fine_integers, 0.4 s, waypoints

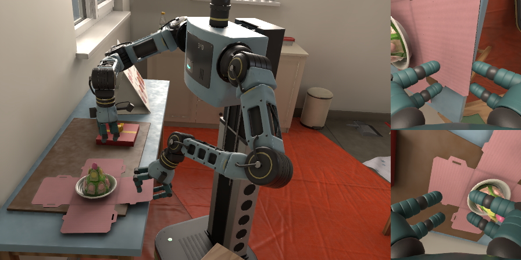R 415 -43 921, 0 0 -100, 3 100 0, 33, tips 19 -25 112, 19 25 114, -19 24 113, -19 -24 113. L 337 136 803, 47 -17 -87, -82 29 -50, 40, tips 19 28 112, 19 -28 112, -19 -28 112, -19 28 112. Base. Camera 579 951 1510, -39 -79 -48, -91 41 7
41534,-4332,92071,-412,-31409,-14,3335,1857,-2477,11197,1857,2478,11381,-1857,2392,11347,-1857,-2385,11319,33731,13623,80338,-15999,22696,-6062,3973,1857,2798,11220,1857,-2796,11224,-1857,-2796,11224,-1857,2804,11226,0,0,0

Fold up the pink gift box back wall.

38407,-7782,90508,6408,-30786,-47,3954,1856,-2777,11197,1857,2772,11209,-1857,2805,11177,-1857,-2796,11178,35702,12740,85010,-15291,22898,-5657,2933,1857,2201,11023,1857,-1996,10924,-1857,-1996,10924,-1857,2010,10931,7,6,-1
